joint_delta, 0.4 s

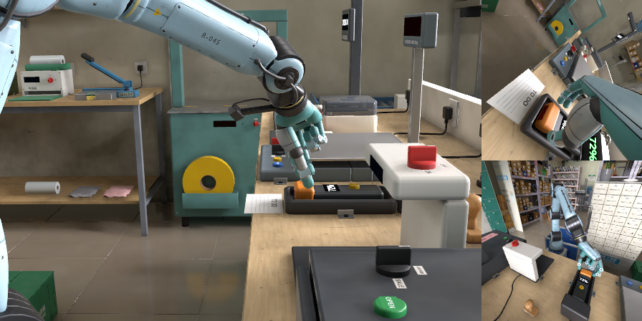R joints -41 -8 24 97 32 33 -79, 677 441 949, 33 0 -94, -1 100 0, 62, tips 18 14 148, 28 94 150, 8 93 150, -12 51 67, -26 50 61. Camera 608 -600 1229, -6 97 -23, 100 5 -2

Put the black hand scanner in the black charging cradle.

R503468457494446573565521t500490500i500513500m500513500r500496507l500498506
